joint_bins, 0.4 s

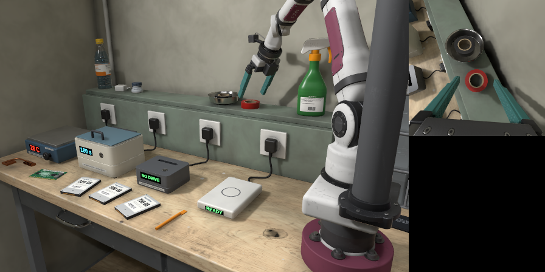R joints 48 25 91 7 42 138, 391 -367 240, 45 -23 -86, -47 -88 0, 80. Camera -91 629 470, 53 -78 -33, -83 -56 -3

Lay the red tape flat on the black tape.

127 132 130 132 121 128 254
